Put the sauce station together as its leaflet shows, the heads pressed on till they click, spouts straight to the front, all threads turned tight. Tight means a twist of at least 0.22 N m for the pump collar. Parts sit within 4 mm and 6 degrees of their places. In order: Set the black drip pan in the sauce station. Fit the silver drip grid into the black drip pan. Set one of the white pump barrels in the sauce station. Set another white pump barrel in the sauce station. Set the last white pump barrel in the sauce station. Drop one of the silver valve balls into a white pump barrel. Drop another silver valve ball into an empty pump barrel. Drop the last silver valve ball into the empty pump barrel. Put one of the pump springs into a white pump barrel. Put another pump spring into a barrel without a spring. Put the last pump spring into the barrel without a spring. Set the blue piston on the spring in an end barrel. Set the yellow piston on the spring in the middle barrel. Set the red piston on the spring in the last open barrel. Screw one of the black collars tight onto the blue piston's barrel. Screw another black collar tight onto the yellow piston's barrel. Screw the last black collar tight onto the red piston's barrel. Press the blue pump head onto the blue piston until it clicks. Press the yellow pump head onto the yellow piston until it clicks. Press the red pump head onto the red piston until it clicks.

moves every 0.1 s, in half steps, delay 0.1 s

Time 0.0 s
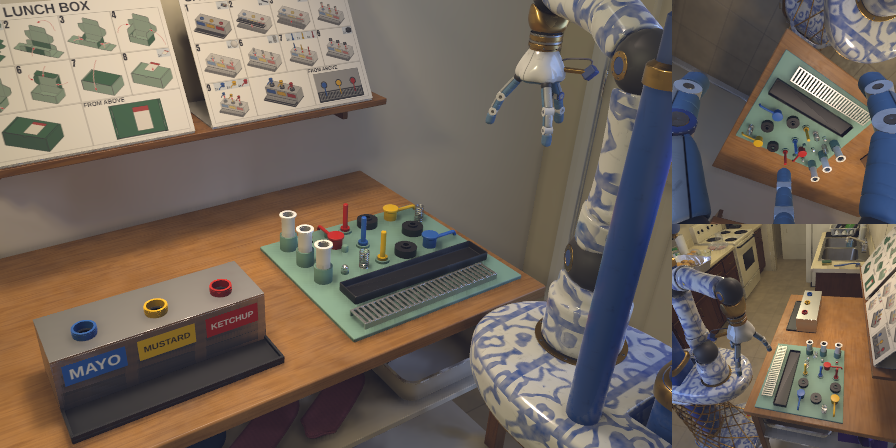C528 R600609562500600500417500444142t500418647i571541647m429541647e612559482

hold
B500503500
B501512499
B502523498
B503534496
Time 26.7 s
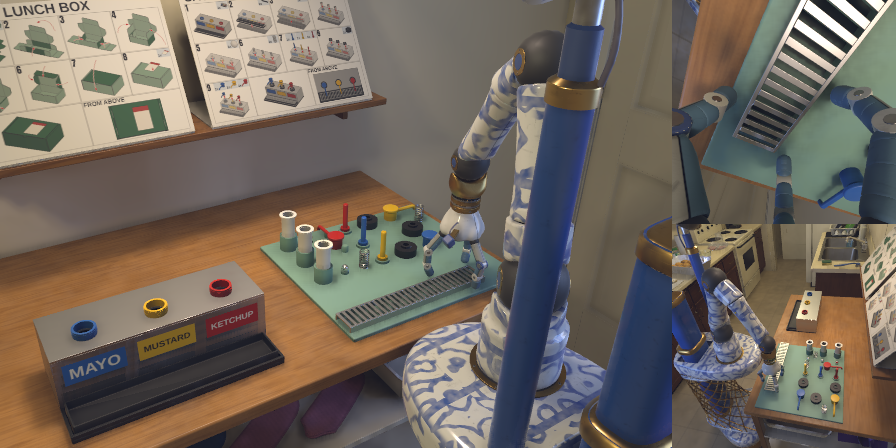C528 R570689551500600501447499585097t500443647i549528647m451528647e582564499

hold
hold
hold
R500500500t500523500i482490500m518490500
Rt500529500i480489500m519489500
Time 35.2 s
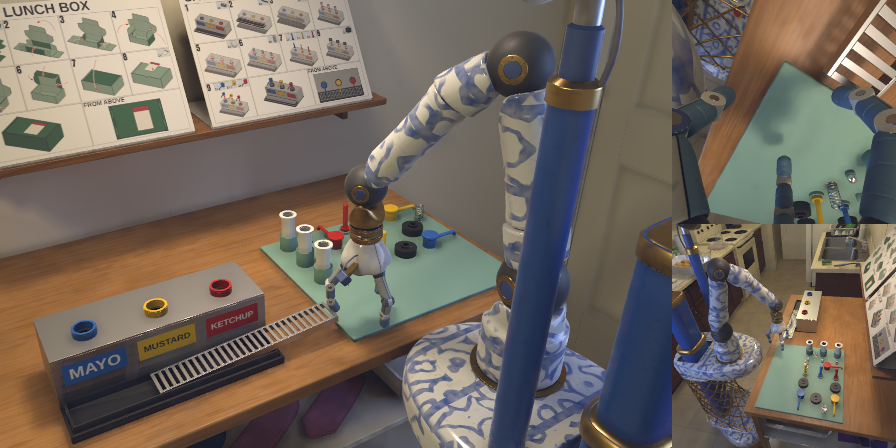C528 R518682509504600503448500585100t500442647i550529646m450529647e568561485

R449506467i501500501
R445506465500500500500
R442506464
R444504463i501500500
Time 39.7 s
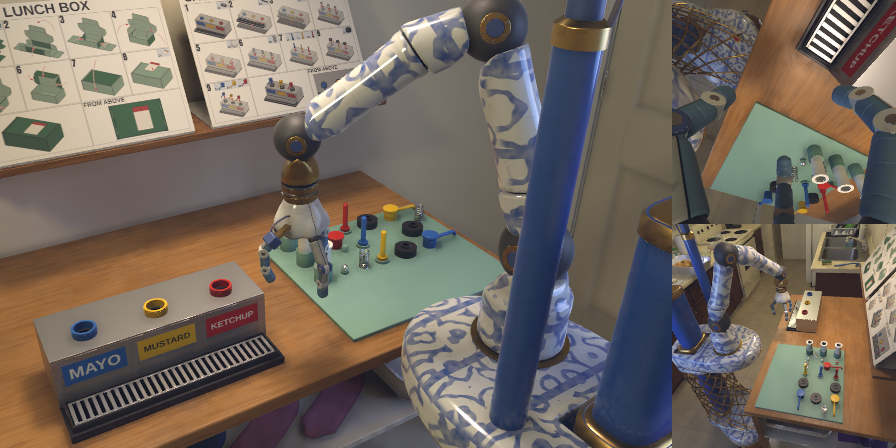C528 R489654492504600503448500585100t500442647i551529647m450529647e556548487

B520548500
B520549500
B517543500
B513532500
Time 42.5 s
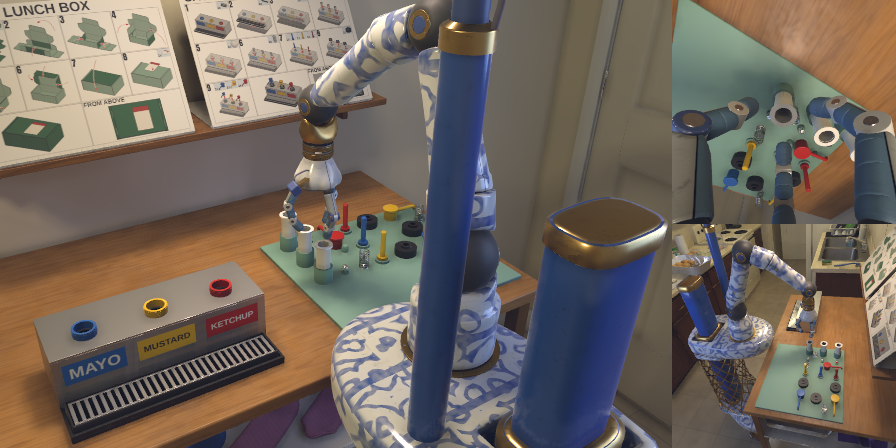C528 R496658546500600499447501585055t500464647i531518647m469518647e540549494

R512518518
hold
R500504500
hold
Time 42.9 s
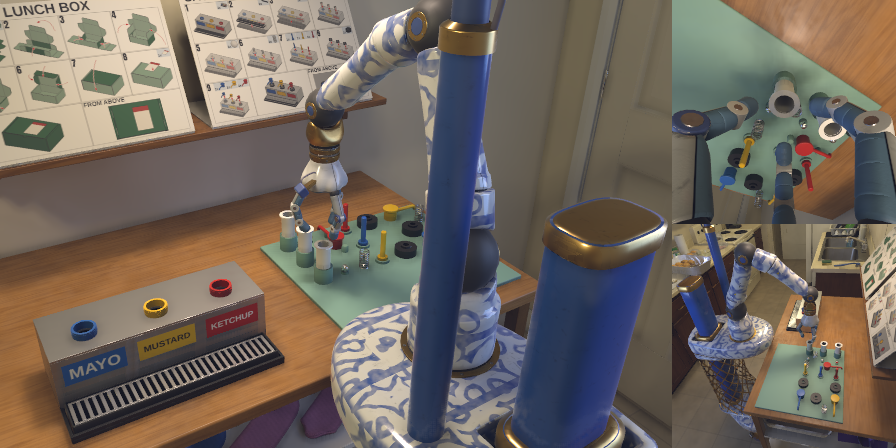C528 R499661549500600500447500585056t500464647i531518647m469518647e540551498

hold
R500506500
R500516500
R500528500
R501536502501500502500e502512525
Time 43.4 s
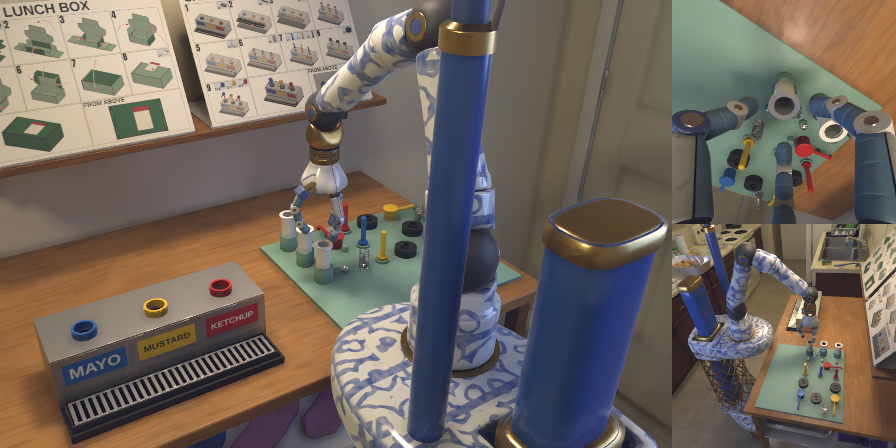C528 R499663549500600500447500585056t500464647i531518647m469518647e540551499

R501540502
R500536500
R499528498
R500520500500500500500
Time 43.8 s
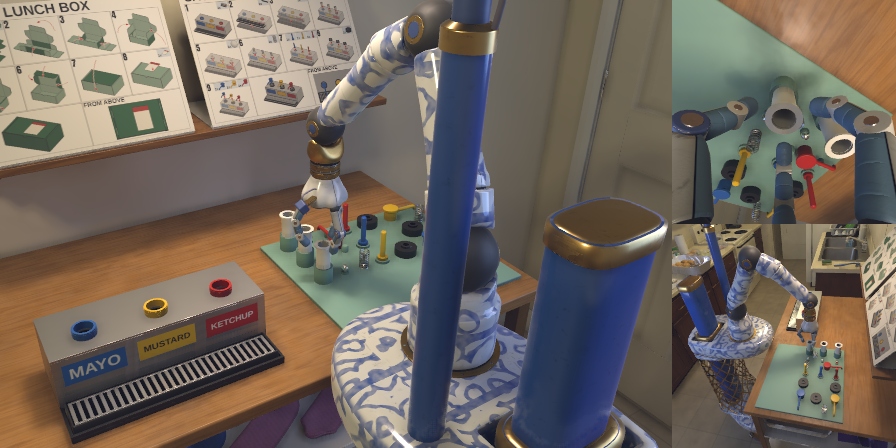C528 R499671550500600500447500585056t500464647i531518647m469518647e540554504

R502512499
hold
hold
hold
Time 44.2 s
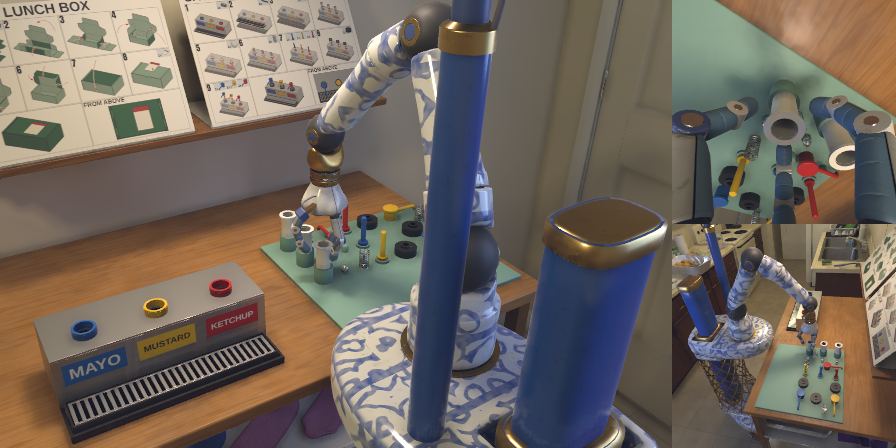C528 R499674550500600500447500585056t500464647i531518647m469518647e539555506

Rt500506500i495497500m505497500
hold
Rt500506500i495497500m505497500
Rt500506500i495497500m505497500
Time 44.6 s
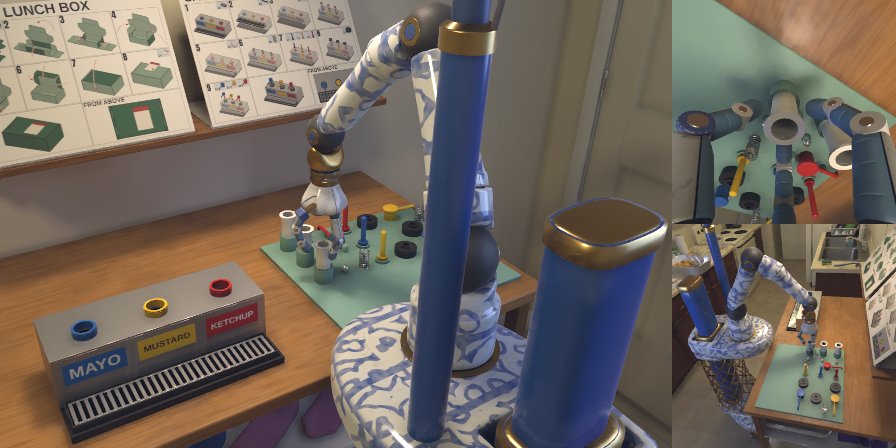C528 R499674550500600500447500585046t500469647i527516647m473516647e539555506

Rt500506500i495497500m505497500
Rt500506500i495497500m505497500
Rt500506500i495497500m505497500
Rt500506500i495497500m505497500
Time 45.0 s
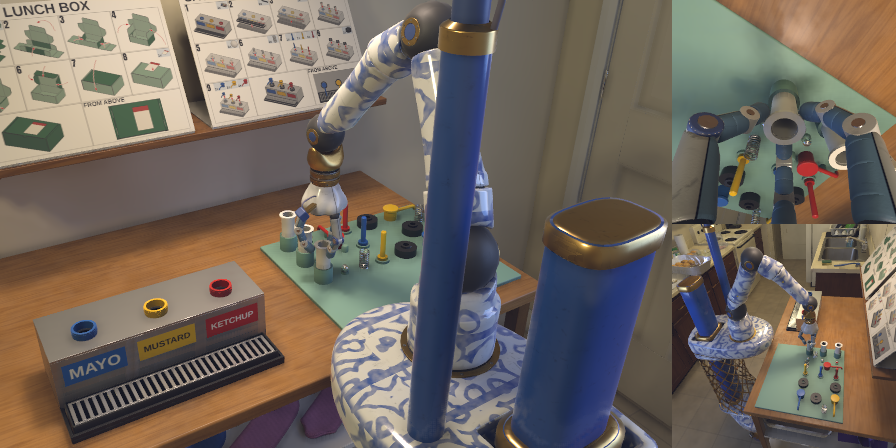C528 R499674550500600500447500585033t500476647i521513647m479512647e539555506

Rt500506500i495497500m505497500
Rt500502499i498498499m502499499
Rt500505497i493495496m507496496
Rt500509495i487493493m512493493
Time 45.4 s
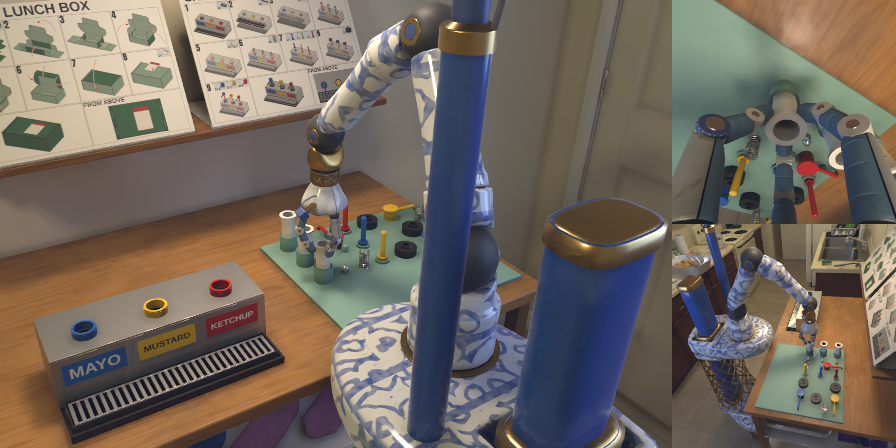C528 R499674550500600500447500585027t500480647i519511647m481511647e539555506

Rt500511495i485492492m515492492
Rm514492493
R500494500
R500484500
R500464500m514493493
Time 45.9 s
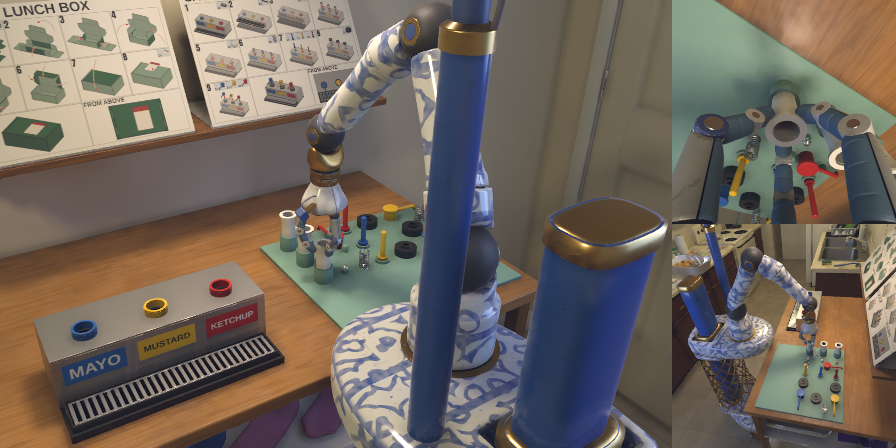C528 R499673550500600500447500585024t500481646i518510646m482510646e539555506

R502440499
R497424495
R487418487
R468424473
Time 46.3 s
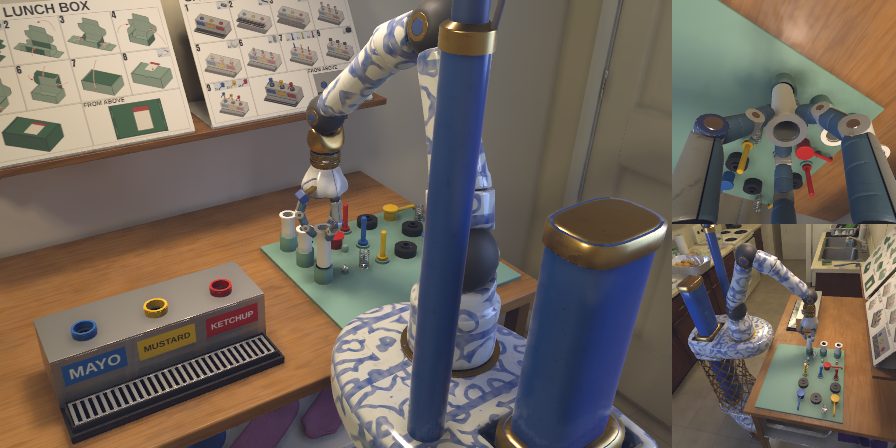C528 R499662549500600501448499585024t500481646i518510646m482510646e541551499

R445436455
R429450441
R421462433m515494493
R418472432
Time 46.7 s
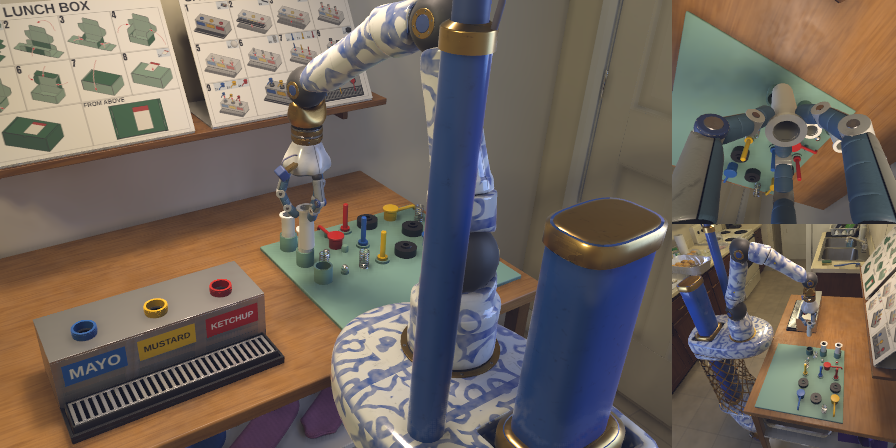C528 R488648541500600501448499585024t500481646i518510646m482510646e540548490

R417480430
R417484430
R415484427
R416482429498500501500
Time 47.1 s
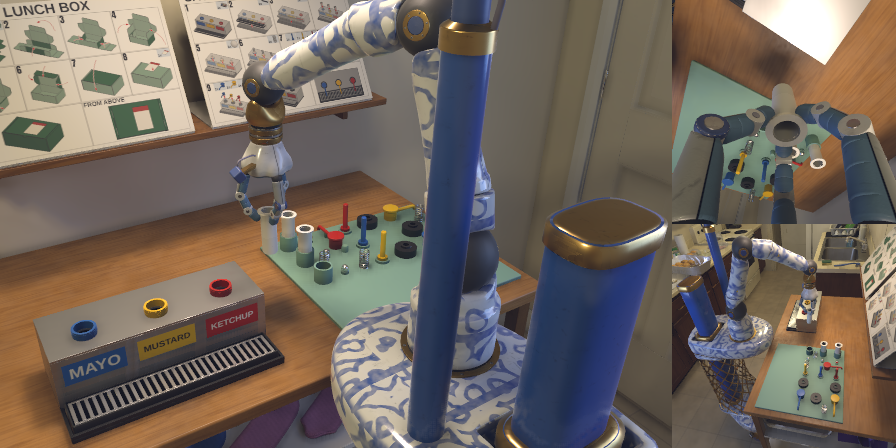C528 R470643526500600501448499585024t500481646i518510646m482510646e535548487

R417482430
R417482430
R417482430t500509496i485494493
R416482429e447524511
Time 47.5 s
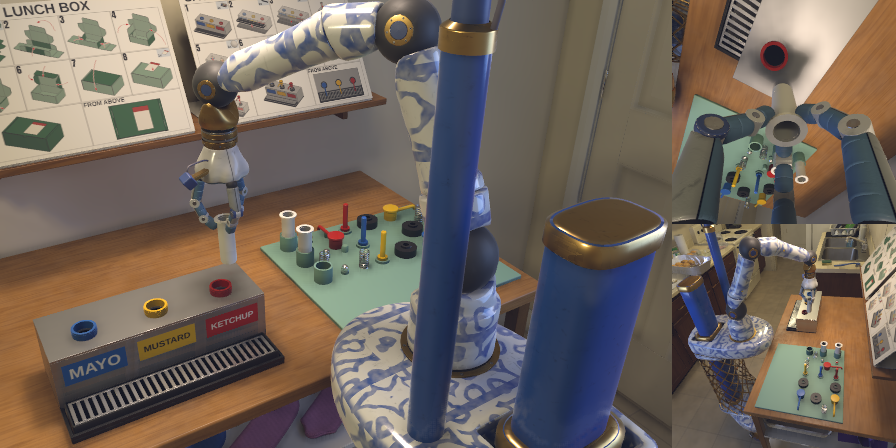C528 R452639511500600500448500585024t500481646i518510646m482510646e526550489

R416482429e442528510
R416484429
R416484429
R416486429
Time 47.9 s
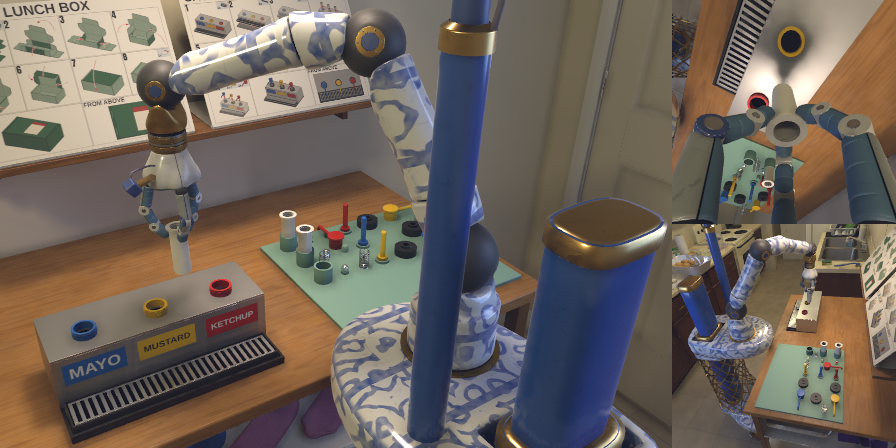C528 R435636496500600500448500585024t500482646i518511646m482510646e514556490

R416488429
R416494429
R415504432
R424518438498500501500
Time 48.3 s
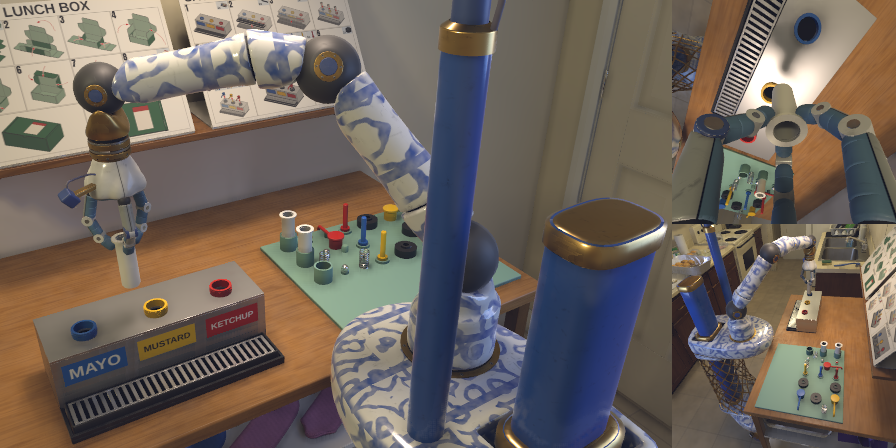C528 R417633481500600500448500585024t500482646i518511646m482510646e497565486

R443532451
R466536470
R484532487
R496522498m515495493
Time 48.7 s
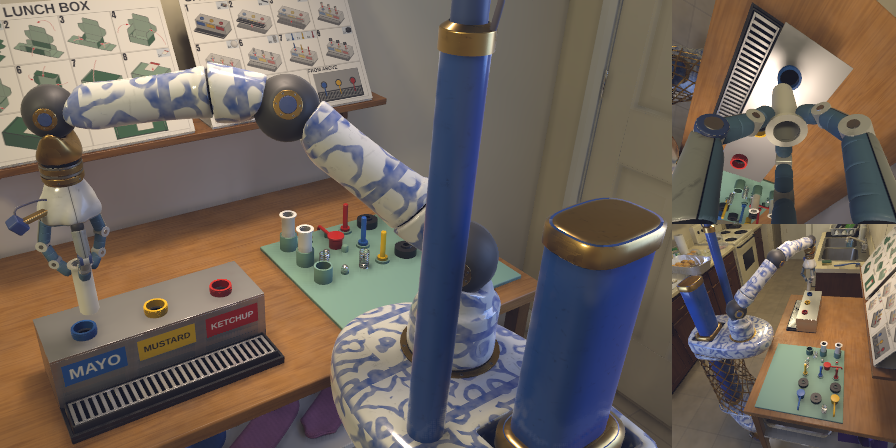C528 R404639470501600500448500585024t500482646i518511646m482510646e485577479

hold
hold
hold
hold
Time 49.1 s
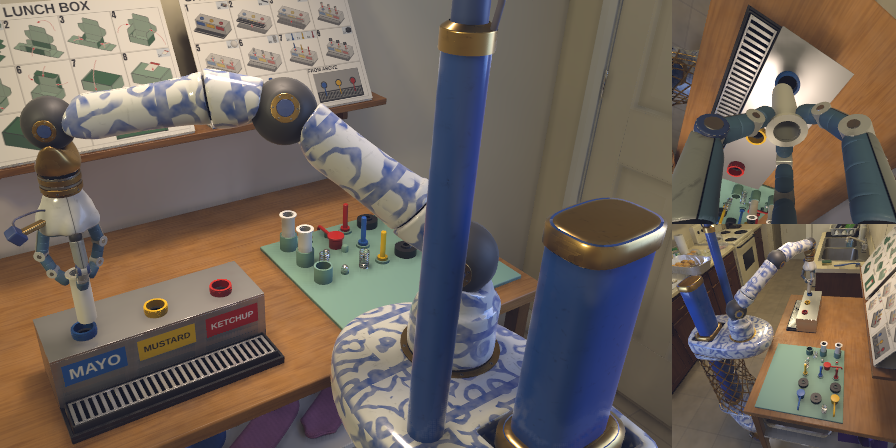C528 R403642470500600500448500585024t500482646i518511646m482511646e484577479

R501502502496500505500
R501504504489500509500
R503508508484502516500
R503510508481502518500
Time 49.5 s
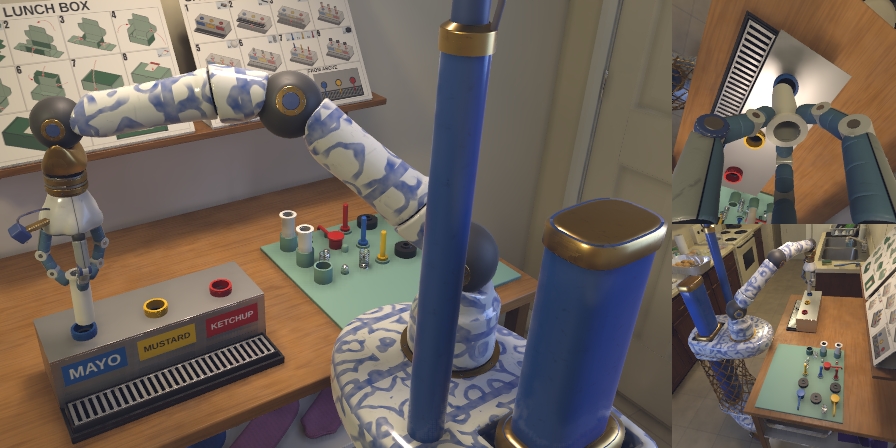C528 R403643470495600495448502585024t500482646i518511646m482511646e486576482

R503508508482500517500
R502506506486500512500
R502508506e511498524
R503510505497500502500
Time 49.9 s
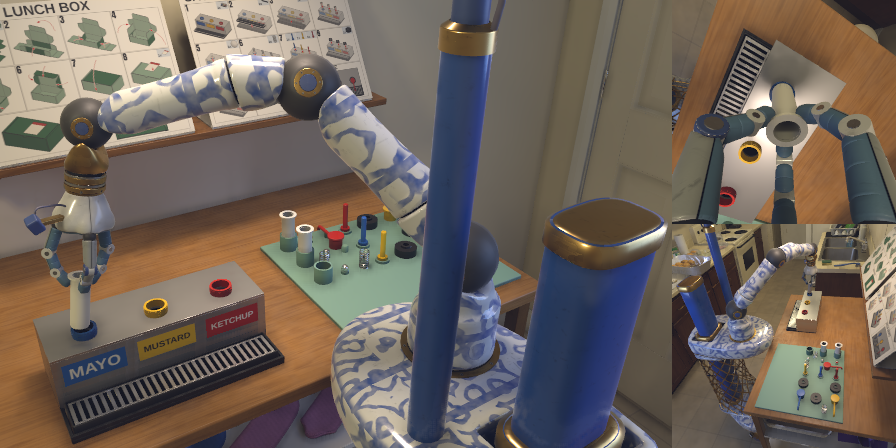C528 R403645472485598485448506585024t500482646i518511646m482511646e492571488

R503510505
R504506507
R503504508
R503504508
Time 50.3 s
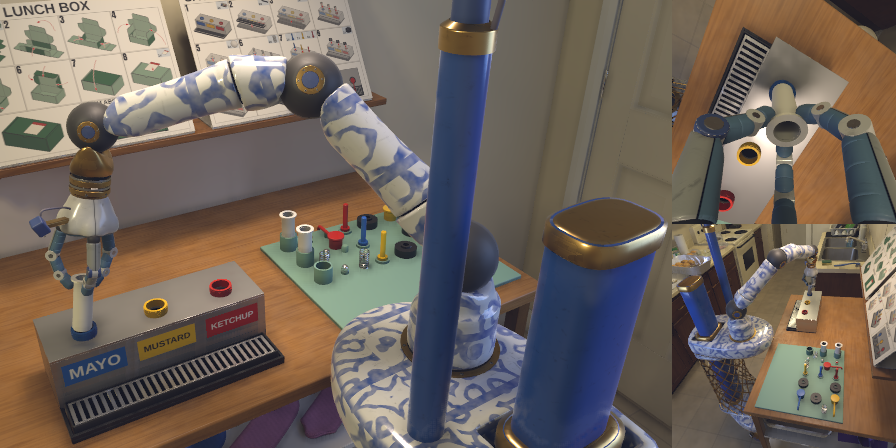C528 R404647473485597484448506585024t500482646i518511646m482511646e493571491

R501506502505500497500
R498508494511500495500t500508497i484494493m515494493
R492510484518500491500
R489510481524500489500
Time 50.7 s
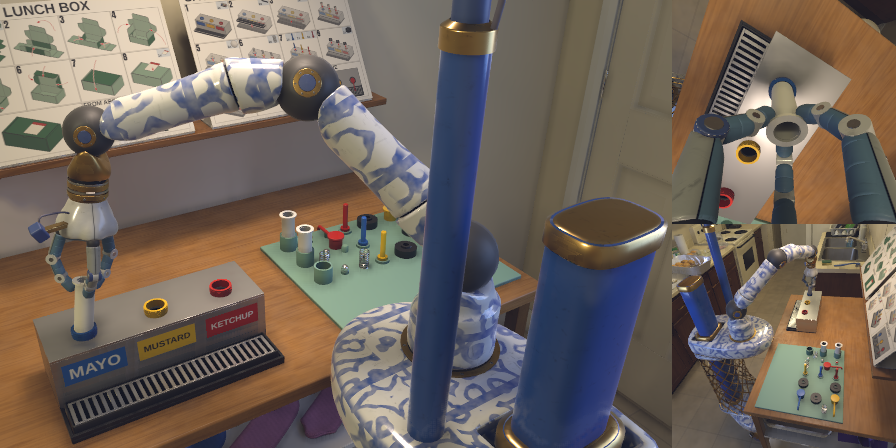C528 R404648473487599489448503585024t500482646i518511646m482511646e492572490

R490512478525500488500
R491514480522500490500
R495520489514500493500
R498526497
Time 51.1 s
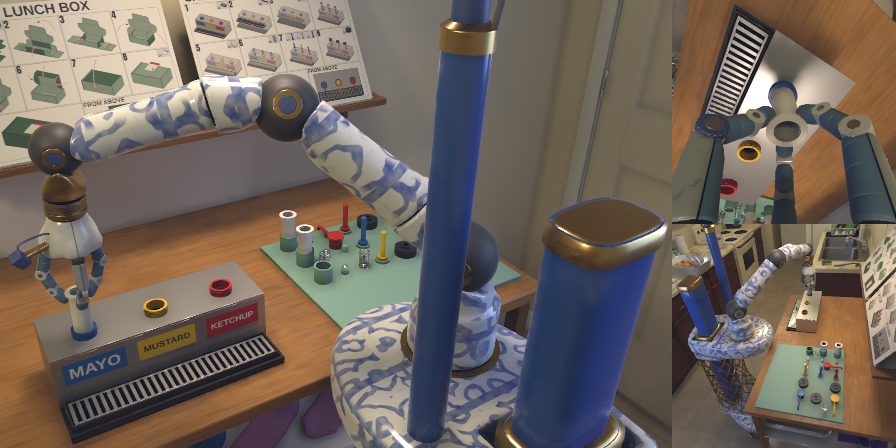C528 R402651469495600504448494585024t500482646i518511646m482511646e485576480

R500534500
R500540500
R500538500
R500528500
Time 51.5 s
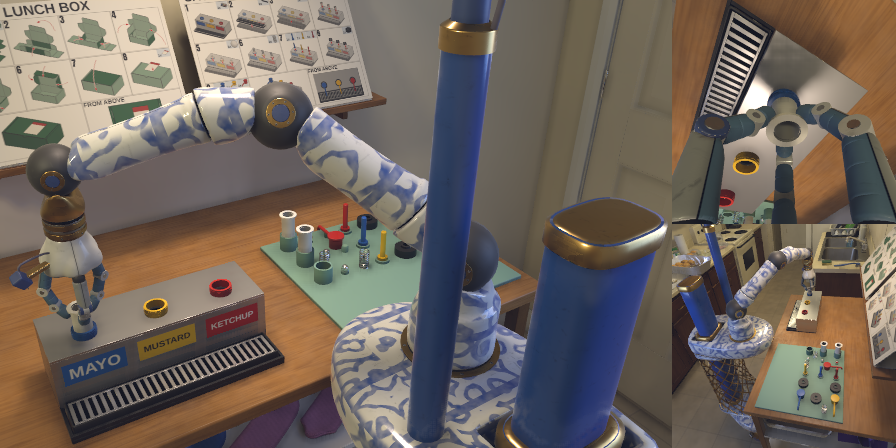C528 R402659469496600506448493585024t500482646i518511646m482511646e483579479

R501514502
hold
hold
hold
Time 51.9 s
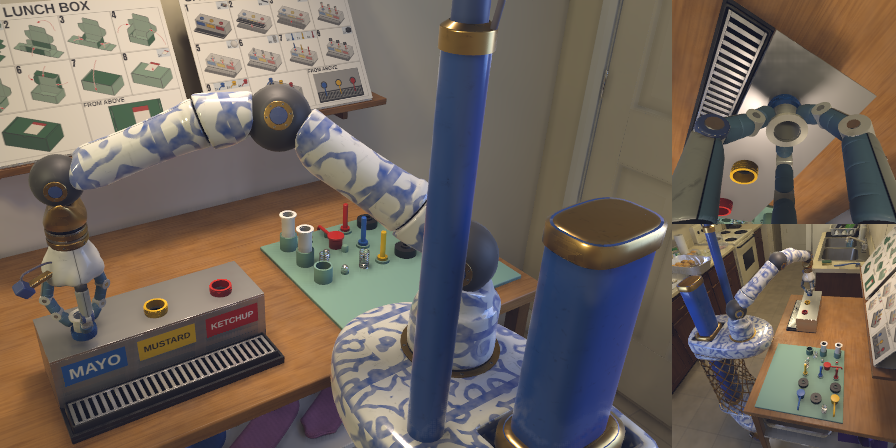C528 R402662469496600506448493585024t500482646i518511646m482511646e482580479

Rt500504499i492497497m508497497
Rt500501500i499500500m501500500
Rt500499500i501500500m499500500
Rt500498500i501501500m499501500
Rt500498499i501501499m499501499
Rt500497499i502501499m498501499
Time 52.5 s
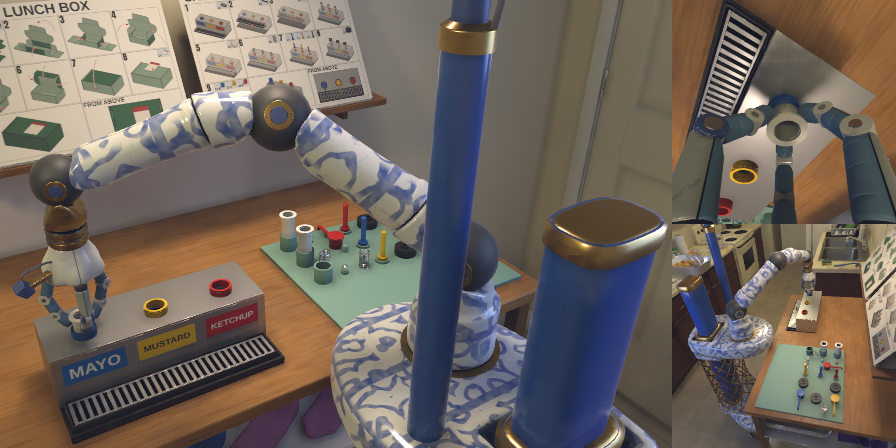C528 R402662469496600506448493585028t500480646i520512647m480512647e482580479

Rt500491500i507504500m493504500
Rt500486501i511506500m489506500
hold
Ri505502500
